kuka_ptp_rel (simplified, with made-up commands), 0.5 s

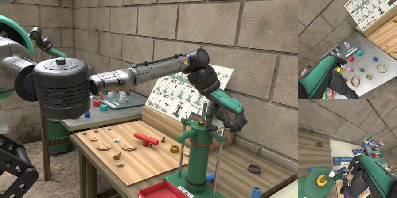R joints 64 77 -50 85 56 -71 46, 540 -563 228, 0 -1 -100, 77 -64 1, 19, tips 17 23 107, 17 70 107, 6 43 74, -10 40 66, -21 39 59. L joints -9 55 34 138 59 -90 23, 384 349 242, 0 0 -100, -100 0 0, 96, tips 15 12 123, 21 -106 124, 4 -106 125, -12 -107 122, -28 -104 102. Torso joints 262. Camera -24 -956 501, 58 77 -27, 81 -59 6

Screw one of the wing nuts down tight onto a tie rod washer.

R: PTP_REL {A1 2.44, A2 0.18, A3 -2.26, A4 -0.13, A5 0.52, A6 -0.17, A7 -0.05}
R: GRIP(18.3)
R: SET_index({index_x 0.0, index_y -0.1, index_z 1.1})
